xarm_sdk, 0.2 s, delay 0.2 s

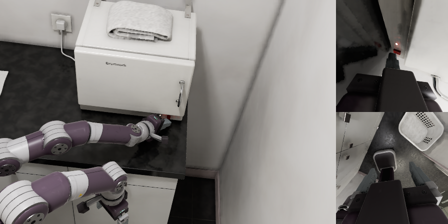R 374 -181 1061, 0 0 -100, 0 -100 0, 94. L 809 40 975, 90 9 -43, 43 3 90, 0. Camera 23 -641 2221, 50 43 -75, 74 -66 11
right.set_servo_cartesian([374.0, -181.1, 1061.3, -180.0, 0.2, 0.1])
right.set_gripper_position(850)
left.set_servo_cartesian([808.6, 40.5, 975.4, 115.3, -0.6, 95.1])
left.set_gripper_position(0)

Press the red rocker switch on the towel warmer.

right.set_servo_cartesian([371.6, -181.6, 1061.9, -180.0, 0.1, 0.0])
left.set_servo_cartesian([737.6, 22.3, 1015.7, 115.6, -0.6, 94.9])
left.set_gripper_position(392)
